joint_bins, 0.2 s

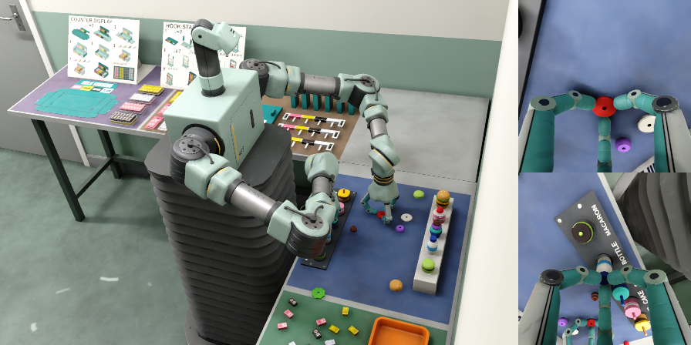R joints 75 17 -97 122 -143 107 132, 340 -22 63, 0 0 -100, -50 87 0, 11, tips 0 -14 133, 12 7 133, -12 7 133. L joints 72 31 -96 97 -135 92 101, 480 139 1, 0 0 -100, 50 86 0, 29, tips 0 23 132, 19 -11 132, -19 -11 133. Torso joints 391. Base. Camera 732 -1162 1262, -36 69 -62, 92 37 -11

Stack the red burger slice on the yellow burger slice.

126 128 127 126 126 126 127 28 128 128 128 128 128 128 128 128 128 128 128 128 127 128 128 128 24 128 127 127 126 130 126 130 130 126 128 128 128 128
